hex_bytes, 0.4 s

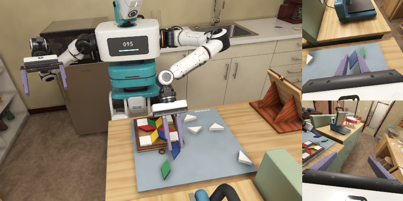R -444 399 691, 35 44 -83, -89 -11 -44, 128. L 60 571 517, 11 76 -65, -99 0 -17, 34. Base. Camera 669, -3 57 82, 100 6 0

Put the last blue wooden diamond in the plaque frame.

80080080080080080000069A98266E5A6816A9FC84800800800
